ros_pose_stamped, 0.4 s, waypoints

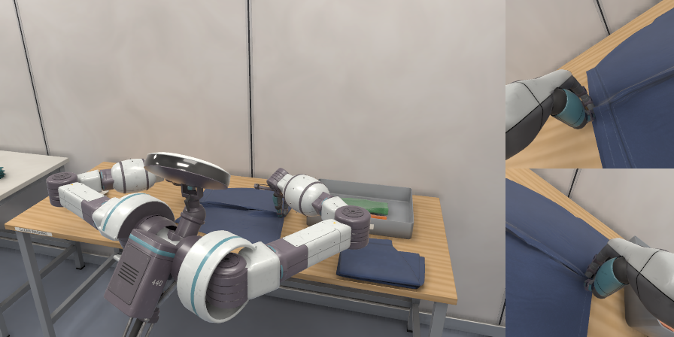R 823 161 820, 2 1 -100, 91 42 2, 0, tips 23 50 151, 30 71 154, 6 69 152. L 643 574 820, 4 1 -100, -86 -51 -4, 0, tips 21 -52 151, 29 -70 154, 6 -66 153. Base. Camera -570 -907 1799, 69 61 -40, 66 -75 -2
right_pose: {position: {x: 0.8233, y: 0.1613, z: 0.8199}, orientation: {x: 0.540, y: 0.841, z: 0.008, w: 0.004}}
right_gripper: {position: 0.0000}
right_thumb: {thumb_x: 0.0227, thumb_y: 0.0500, thumb_z: 0.1511}
right_index: {index_x: 0.0297, index_y: 0.0705, index_z: 0.1536}
right_middle: {middle_x: 0.0062, middle_y: 0.0694, middle_z: 0.1524}
left_pose: {position: {x: 0.6425, y: 0.5736, z: 0.8201}, orientation: {x: -0.867, y: 0.497, z: -0.014, w: 0.016}}
left_gripper: {position: 0.0000}
left_thumb: {thumb_x: 0.0214, thumb_y: -0.0516, thumb_z: 0.1513}
left_index: {index_x: 0.0294, index_y: -0.0696, index_z: 0.1539}
left_middle: {middle_x: 0.0057, middle_y: -0.0664, middle_z: 0.1526}
base: {forward: 0.0000, left: 0.0000, turn_left: 0.000}

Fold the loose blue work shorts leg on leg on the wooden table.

right_pose: {position: {x: 0.8237, y: 0.1612, z: 0.8268}, orientation: {x: 0.540, y: 0.841, z: 0.006, w: 0.003}}
right_thumb: {thumb_x: 0.0234, thumb_y: 0.0590, thumb_z: 0.1480}
right_index: {index_x: 0.0294, index_y: 0.0619, index_z: 0.1505}
right_middle: {middle_x: 0.0062, middle_y: 0.0684, middle_z: 0.1521}
left_pose: {position: {x: 0.6431, y: 0.5733, z: 0.8322}, orientation: {x: -0.868, y: 0.497, z: -0.013, w: 0.016}}
left_thumb: {thumb_x: 0.0234, thumb_y: -0.0627, thumb_z: 0.1473}
left_index: {index_x: 0.0294, index_y: -0.0595, index_z: 0.1508}
left_middle: {middle_x: 0.0057, middle_y: -0.0652, middle_z: 0.1521}
base: {forward: 0.0001, left: -0.0002, turn_left: 0.000}
